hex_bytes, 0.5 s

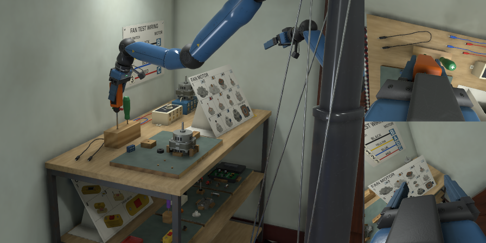R 426 308 2237, -43 42 80, 88 0 48, 94. L -284 497 2029, -29 95 13, 43 0 90, 46. Base. Camera 713, 0 29 96, 100 0 0

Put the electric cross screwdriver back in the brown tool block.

80080080080080080000077F8009AA7F77FE7FE565804801801
